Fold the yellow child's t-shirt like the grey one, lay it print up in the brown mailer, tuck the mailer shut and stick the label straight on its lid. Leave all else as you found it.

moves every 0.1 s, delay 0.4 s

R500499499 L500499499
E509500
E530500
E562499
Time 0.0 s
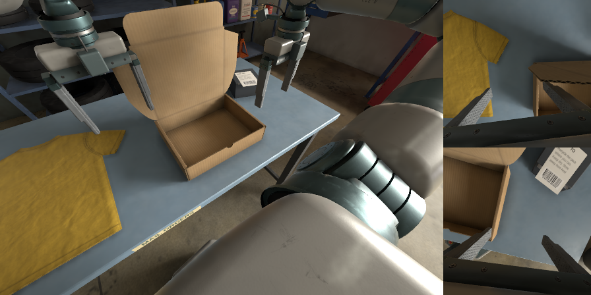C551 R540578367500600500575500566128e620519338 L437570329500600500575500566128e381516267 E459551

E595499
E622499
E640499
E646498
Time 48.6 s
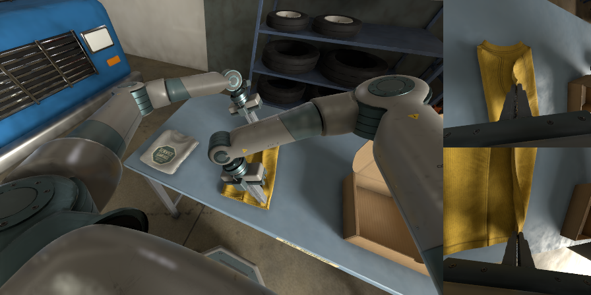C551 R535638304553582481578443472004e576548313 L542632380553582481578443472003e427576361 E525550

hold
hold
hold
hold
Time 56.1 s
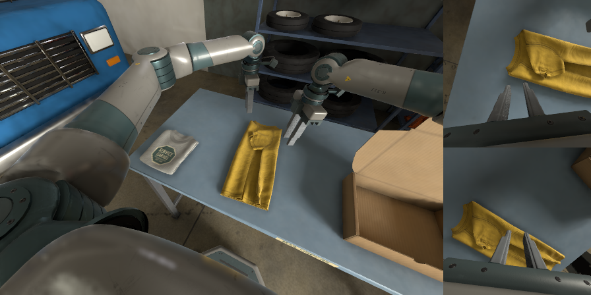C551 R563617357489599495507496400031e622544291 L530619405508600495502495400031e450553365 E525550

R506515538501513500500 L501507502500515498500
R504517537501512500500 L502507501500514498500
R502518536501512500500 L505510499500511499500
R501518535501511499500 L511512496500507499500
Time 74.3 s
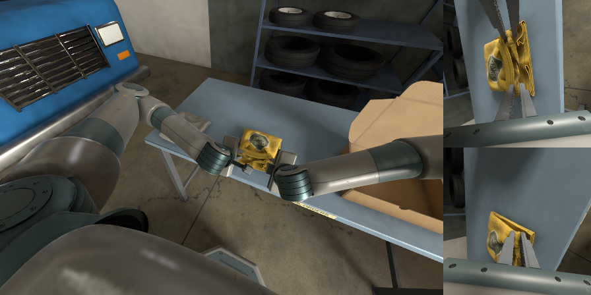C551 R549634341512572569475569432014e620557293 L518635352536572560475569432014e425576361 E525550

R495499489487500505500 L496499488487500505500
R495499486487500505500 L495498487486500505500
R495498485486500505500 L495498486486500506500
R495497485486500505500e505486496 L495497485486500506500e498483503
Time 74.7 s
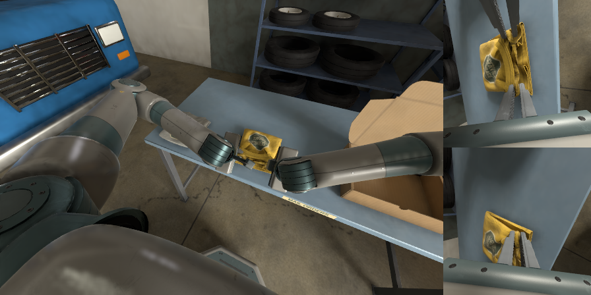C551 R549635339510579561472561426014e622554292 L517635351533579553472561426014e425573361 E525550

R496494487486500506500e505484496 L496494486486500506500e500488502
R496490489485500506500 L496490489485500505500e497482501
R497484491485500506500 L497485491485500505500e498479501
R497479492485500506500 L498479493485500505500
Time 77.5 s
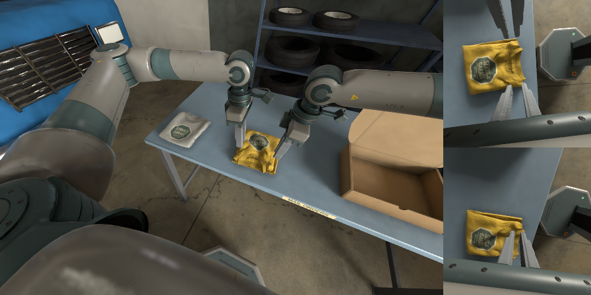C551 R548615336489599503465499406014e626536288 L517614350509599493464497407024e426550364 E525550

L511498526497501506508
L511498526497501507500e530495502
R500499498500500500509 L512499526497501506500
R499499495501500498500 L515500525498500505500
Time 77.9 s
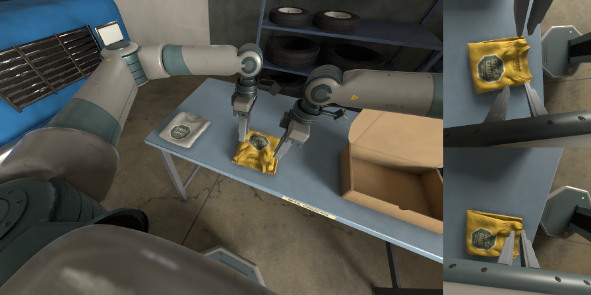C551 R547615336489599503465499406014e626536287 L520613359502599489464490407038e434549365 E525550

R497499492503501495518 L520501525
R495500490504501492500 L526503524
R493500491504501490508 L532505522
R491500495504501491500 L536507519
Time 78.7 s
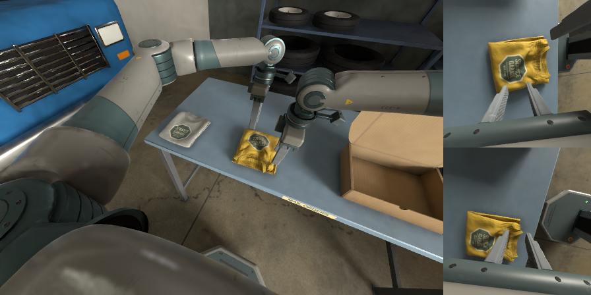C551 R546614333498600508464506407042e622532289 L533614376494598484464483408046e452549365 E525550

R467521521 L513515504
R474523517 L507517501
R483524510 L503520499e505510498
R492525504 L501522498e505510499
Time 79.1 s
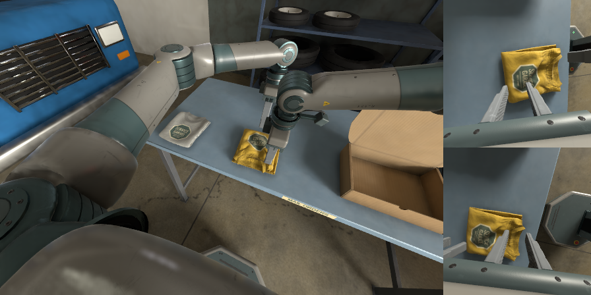C551 R539617336504599510464510407042e614530295 L544619380494598484464483408046e466551364 E525550

R497524501 L500521499
R500518499 L500515499
hold
R500502499
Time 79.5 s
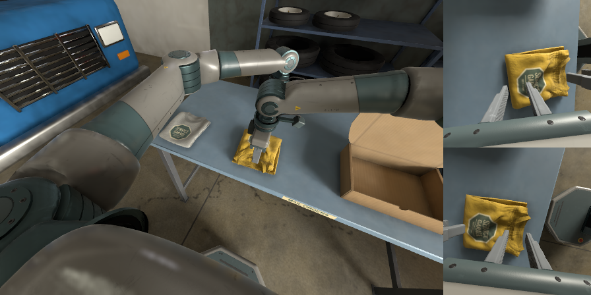C551 R531626342504599509464510407042e604537302 L546626381494599484464483408046e470555363 E525550

hold
hold
hold
hold
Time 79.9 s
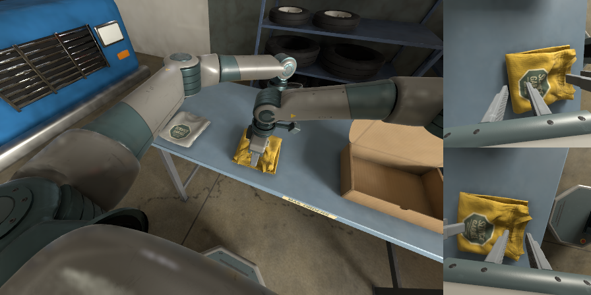C551 R531630342504599510464510407042e603540303 L546629381494599485464483408046e470556363 E525550

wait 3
R500505499 L500506499
R500512499 L500513499
R500518499 L500518499
R500519499 L500519499
R499515499 L500515498
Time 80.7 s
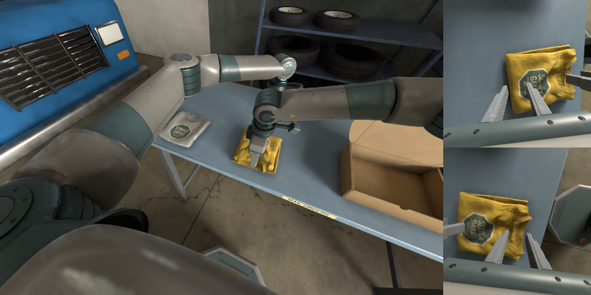C551 R531630342504599510464510407042e603540303 L546629381494599485464484408046e470556363 E525550

R499510499 L500510498
R500506499 L500506498
R500506499 L500506499
R500506499 L500505499
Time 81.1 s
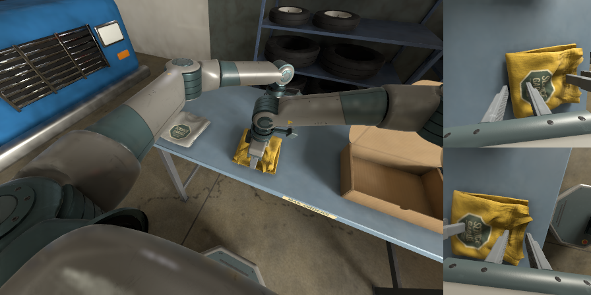C551 R531636342504599510463510407042e603543303 L546635381494599484464483408046e470559362 E525550

R500505499 L500505499
R500503499
hold
hold
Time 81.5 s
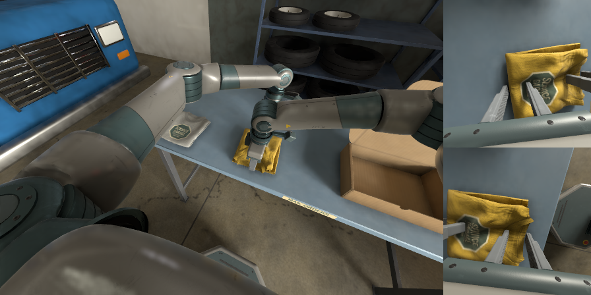C551 R531638342504599510463511408042e603545304 L546638381494599485464483408046e471561362 E525550

hold
hold
hold
hold
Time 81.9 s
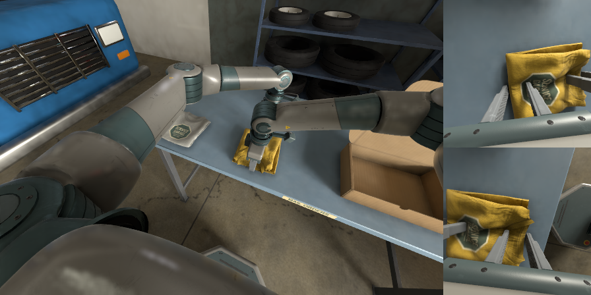C551 R531639343504599510463511408042e603546304 L546639381494599485464484408046e471562362 E525550

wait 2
R500501498502500499500 L500500499501500500500
R500501499504500498500e498496501
R500501500505500498500 L499500498
R501501501504500498494 L499500497499500500495
R501501502503500499500 L498500495498500500500
R502501503503500499490 L498500495497500501493
R502501503504500499500 L498500495496500502500
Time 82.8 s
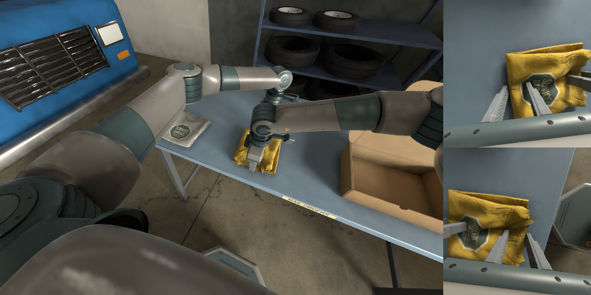C551 R531639342505599513464514408042e602546304 L546639381494599485464484408046e471562362 E525550

R502500502504500498496 L498500495496500502492
R502501503505500498500 L498500494495500502500
R501500503505500498494 L498499495494500502494
R501501503505500498500 L498500494493500503500
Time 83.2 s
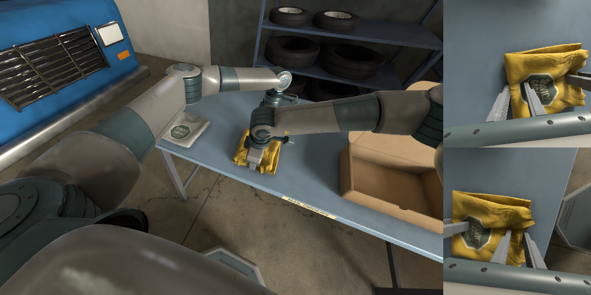C551 R531640343507598517464519409030e602545304 L546640380494598483464482408035e471563362 E525550

R501500503504500498495 L499499495493500503495
R502500503 L499499494494500503500
R502500503 L498499495
hold
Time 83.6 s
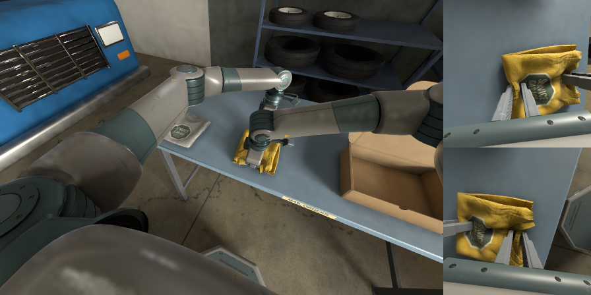C551 R532640345509597523464525410021e601544305 L545640379491597476465475410022e473564361 E525550

hold
hold
R501500499500500500492 L500499498500500500492
hold
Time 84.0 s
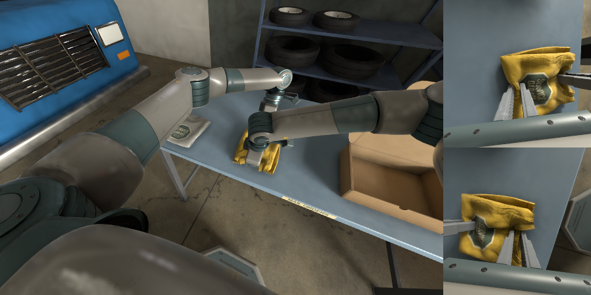C551 R532640345510596525465527411016e601544305 L545640377489595471466469411017e476564361 E525550

L500500499500500500497
L500500499
hold
hold
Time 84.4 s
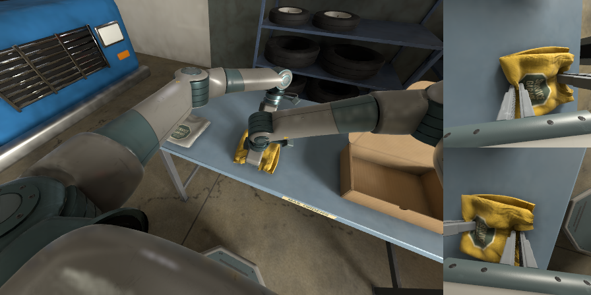C551 R532640346510596525465527411009e601544305 L545640377489595471466469411010e476564361 E525550

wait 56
R500495499 L500494499
R500489499 L500489499
R500483499 L500482499
R500479499 L500478499
R500475499 L499475498
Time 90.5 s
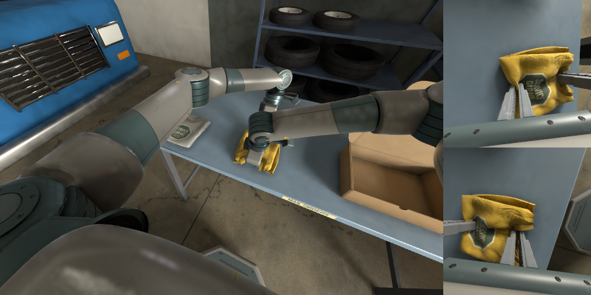C551 R532640346510596526465527411009e601544305 L545640377488595471466469412008e476565361 E525550

R500474499 L499474499e502484501
R500474499 L499474499
R500475499 L500475499
R500477499 L500477499
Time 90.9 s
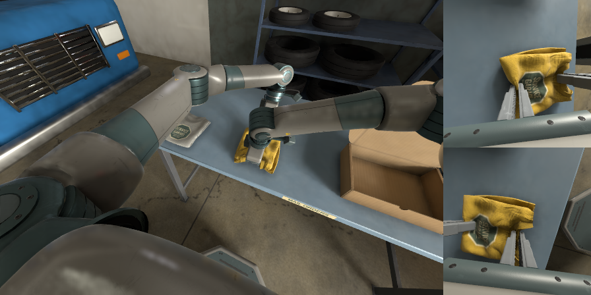C551 R532635346510596525465527410008e601541304 L545635377489595471466469411008e475562361 E525550

R500482499 L500481498
R500488499 L500487499
hold
hold
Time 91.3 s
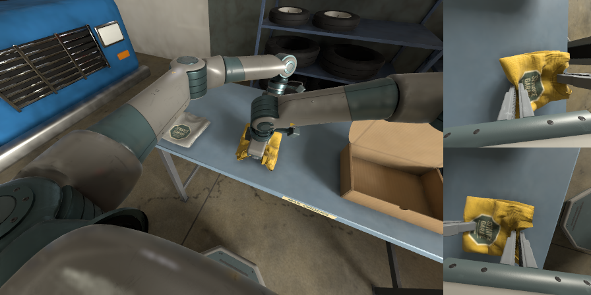C551 R532627346510596525465527411008e602536303 L545627377489595471465469411008e475557362 E525550

hold
hold
hold
hold
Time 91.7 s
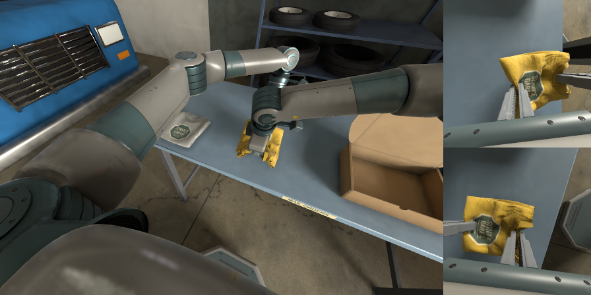C551 R532622346510596525465527410008e602533303 L545622377489595471466469411008e475554362 E525550

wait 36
R504497497501496500500 L499497499500496500500
R508495495501491500500e513495492 L499496500500492500500
R512494494500488500500 L499494501500488500500
R514493494500486500500 L499493501500486500500
R516492494500484500500 L498492501501485500500
R518492494500483500500 L498492501501483500500
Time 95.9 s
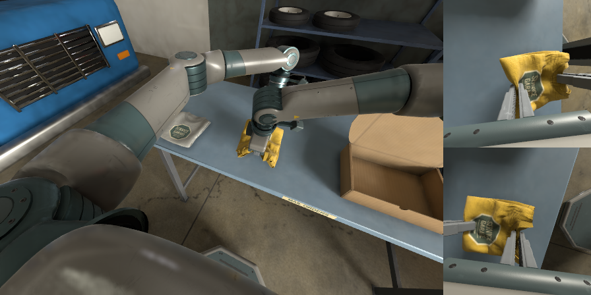C551 R533622345510596526467528410008e603533302 L545622377489595471468469411008e475554362 E525550

R519492494500482500500 L497491501500482500500
R520492494500481500500 L497491500500481500500
R521491495500481500500 L496491499500480500500e483495503
R522491496500480500500 L496491498500480499500
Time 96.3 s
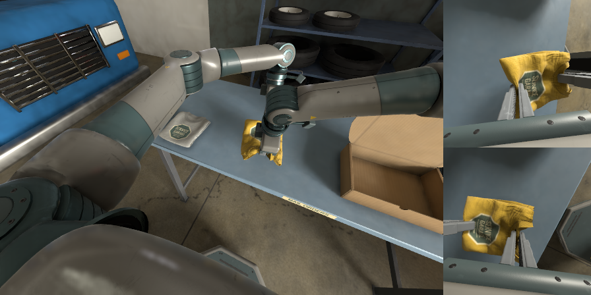C551 R538620344505596527482528406008e609530298 L544620378494595470482469407008e471554362 E525550

R522490497500479500500 L496490496500479500500
R522490498500479500500 L496491496500479500500
R523490500500479500500 L496490495500478500500
R523490501500478500500 L496490494500478500500
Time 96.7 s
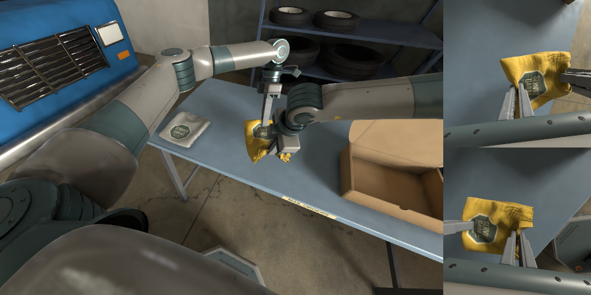C551 R544617342499596528503528404008e618530292 L543617378501595469503469405008e466553364 E525550

R523490502500478500500e522501478 L497489492500478500500
R523490502500478500500e519502480 L497489491499478500500
R523490503500478500500e516501482 L497490491499478499500
R522491504500478500500 L497490490500478499500
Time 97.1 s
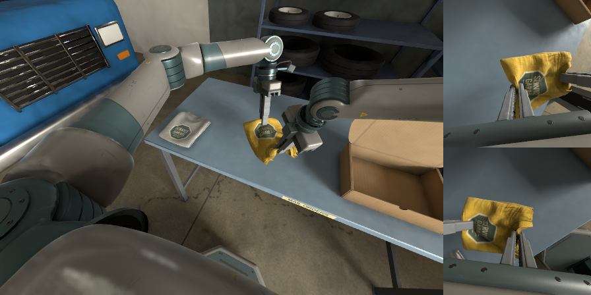C551 R552615342492596527526528408008e627529284 L542615377508595471527469409008e458552365 E525550

R521491505500478500500 L498491490500479500500
R519491505500479500500 L499490489500479500500
R519491506500480499500 L499491489500480500500e488493500
R518491506500480499500 L500491489500480500500e486492499
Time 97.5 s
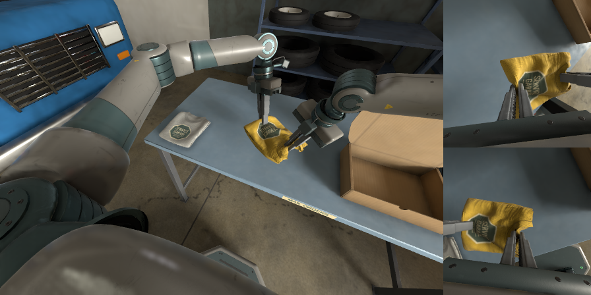C551 R560612344485596524549528417008e634529277 L541612375516595473549469418008e450551366 E525550

R516491506500481499500 L500491489500481500500
R515492506500482500500e503506498 L500491488499482500500
R514491506500483500500 L500491489499483500500
R513493506500484500500 L501492489500484500500
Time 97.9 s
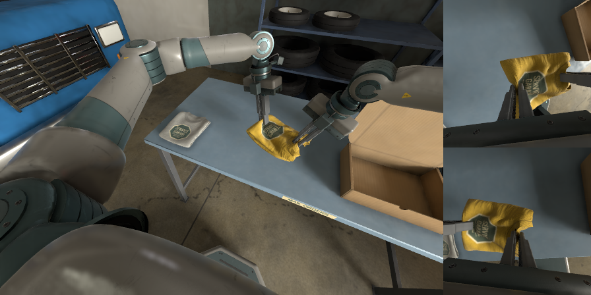C551 R566609346480596519567528432008e638531273 L541609371522595478567469432007e444549366 E525550

R511494505500485500500 L501494490500485500500
R509494505501487500500 L502494491500487500500
R506495503501491500500
L500497496500496500500
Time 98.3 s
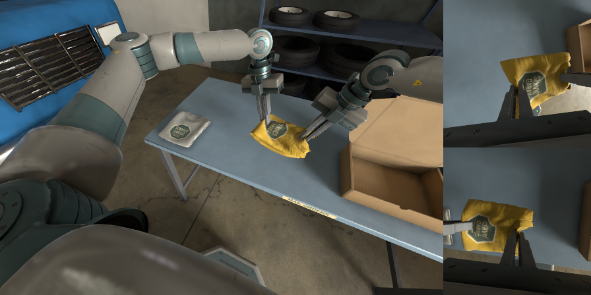C551 R572606348477596515580528447007e639532271 L541606368526595483580469448007e440545365 E525550

hold
hold
hold
hold
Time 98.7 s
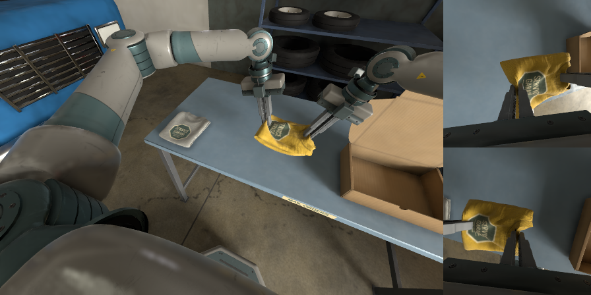C551 R575605350475596512587528459007e640534272 L542604366528595487586469459007e438543365 E525550

E491497
E467489
E437480
E416473
E414472
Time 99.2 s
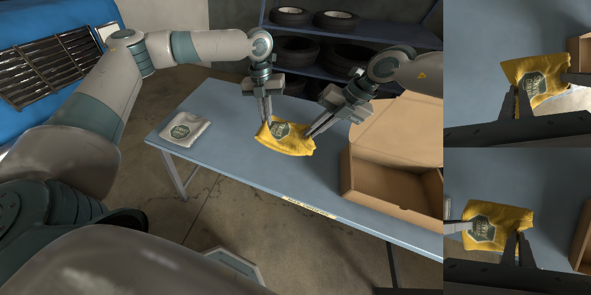C551 R574605350475596512587528460007e640534272 L541604366528595487586469460007e438543365 E525550

E435479
hold
hold
hold
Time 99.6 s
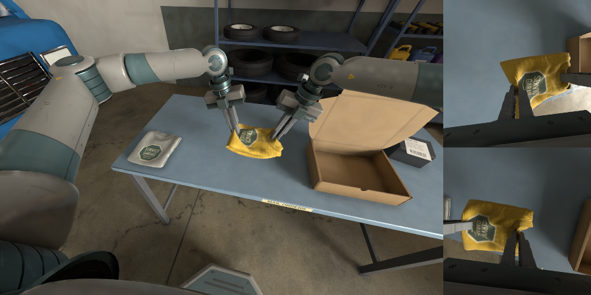C546 R541606364473596505595528483007e624536305 L505606371530595495594469483007e406545344 E510545

hold
hold
hold
hold
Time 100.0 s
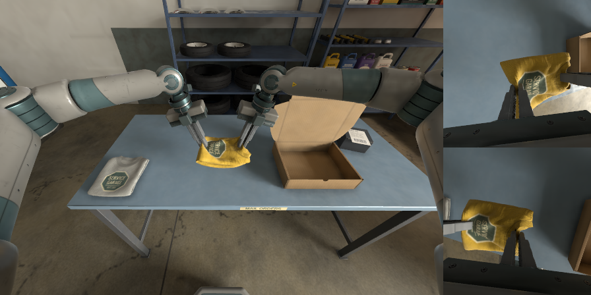C543 R517607369472596500596528500007e609537325 L481607369531595500595469500007e387546325 E500542

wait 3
B500495500
B500487500
B500476500
B500466500
B500457500
B500450501
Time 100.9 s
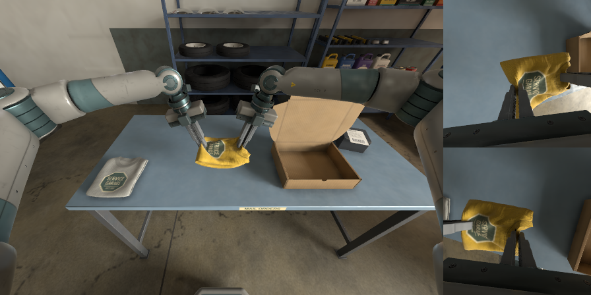C543 R517607369472596500596528500007e609537325 L481607369531595500595469500007e387546325 E500542

B500443501
B500438501
B500435500
B500433500
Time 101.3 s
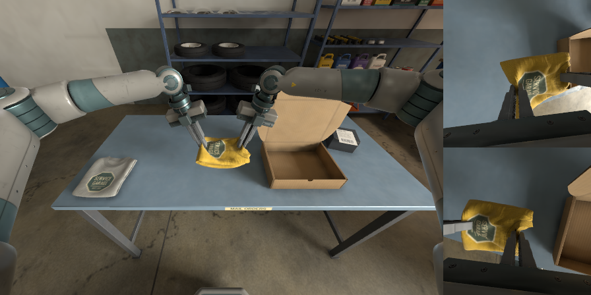C543 R517607369472596500596528500007e609537325 L481607369531595500595469500007e387546325 E500542

B500432500
B500433500
B500435500
B500440501
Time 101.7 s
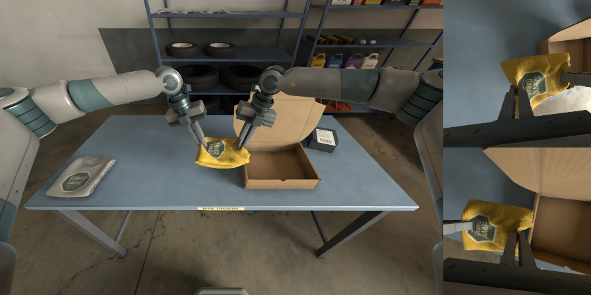C543 R517607369472596500596528500007e609537325 L480607369531595500595469500007e387546325 E500542

B500446501
B500453500
B500460500
B500469500
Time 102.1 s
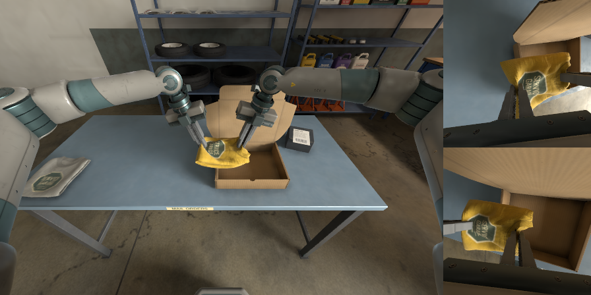C543 R517607369472596500596528500007e605537325 L480607369531595500595469500007e383546325 E500542

B500479500
B500490500
hold
hold
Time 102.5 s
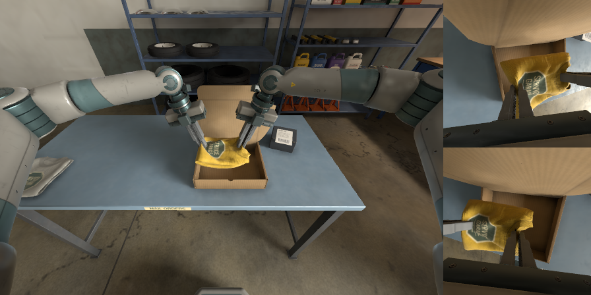C543 R516607369472596500596528500007e606537325 L480607369531595500595469500007e384546325 E500542

hold
hold
hold
hold
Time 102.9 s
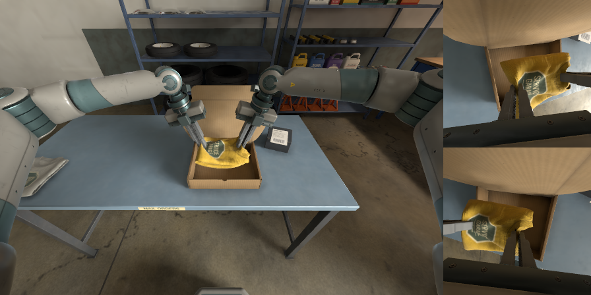C543 R516607369472596500596528500007e608537325 L480607369531595500595469500007e386546325 E500542

hold
hold
hold
R502503501 L502503501
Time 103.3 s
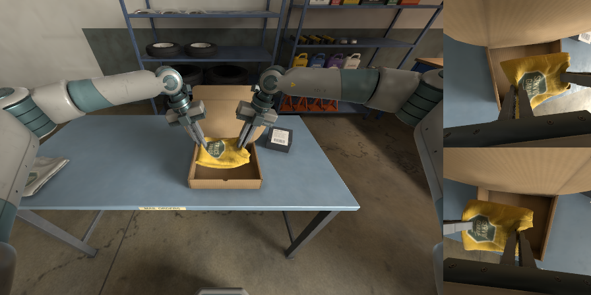C543 R517607369472596500596528500007e609537325 L480607369531595500595469500007e387546325 E500542

R504508503 L504508503
R506512505 L505513505
R506515506 L506515506
R506516505 L506516505
R505518504 L505517504
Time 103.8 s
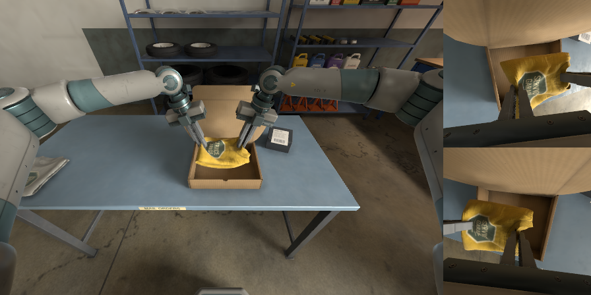C542 R517608369472596500596528500007e609537325 L480607369531595500595469500007e387546325 E500542

R504519503 L504519503
R503521502 L502521502
R501521501 L501522501
R501522500 L501522500
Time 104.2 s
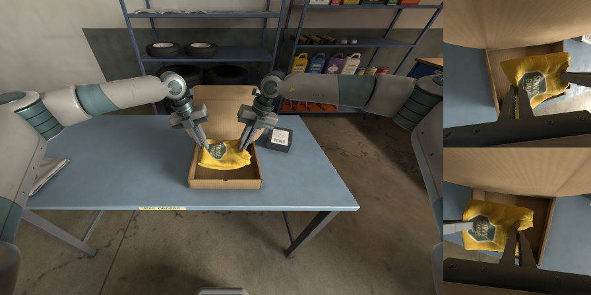C543 R519612371472596500596528500007e609540326 L482612371531595500595469500007e389549326 E500542

R500522499 L500523499
R500523499 L500523499
R500524499e496512503 L500523499e501511500
R500523499 L500523499
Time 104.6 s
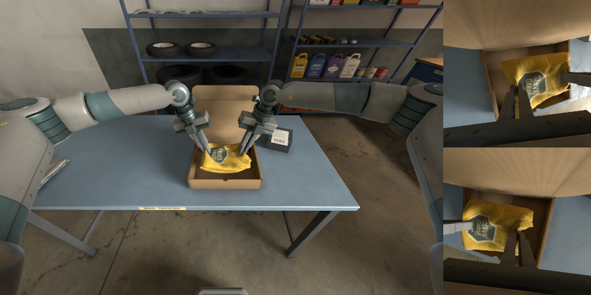C543 R520620372472596500596528500007e610544326 L483619373531595500595469500007e390553327 E500542

R500522499 L500522499
R500521498 L500521499
R500520498 L500520499
R500518499 L500519499
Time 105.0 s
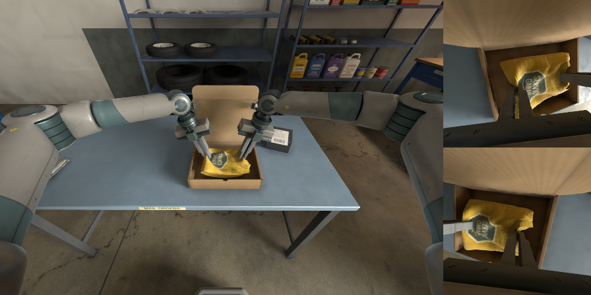C543 R520628373472596500596528500007e609549327 L483628373531595500595469500007e391558327 E500542

R500517499 L500516499
R500514499 L500514498
R500509499 L500509498
hold
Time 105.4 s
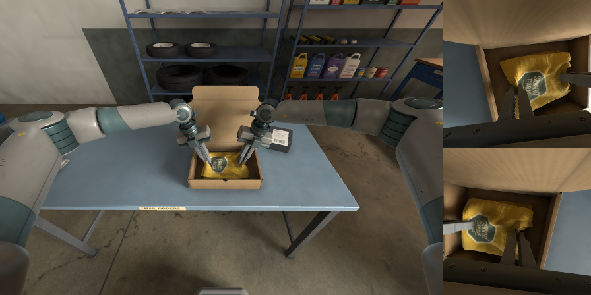C543 R520636372472596500596528500007e609553327 L483636373531595500595469500007e391562327 E500542

hold
hold
hold
hold
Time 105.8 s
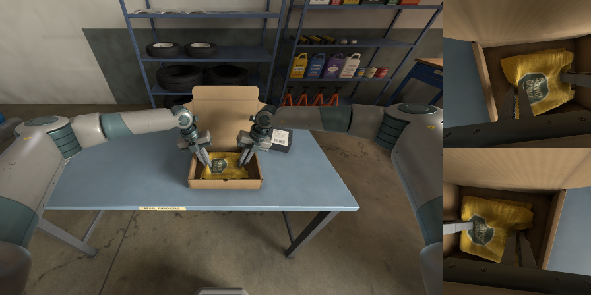C543 R520641372472596500596528500007e608556327 L483641372531595500595469500007e392565327 E500542

hold
R502500499500500497500 L498500499500500503500
R504500499500500495507 L496500500500500506507
R505500499500500493500 L495500500500500509500
R505500499500500492507 L495500500500500510514
R505499499500500491500 L495499499500500510500
R505499499500500492507 L495499499500500510507
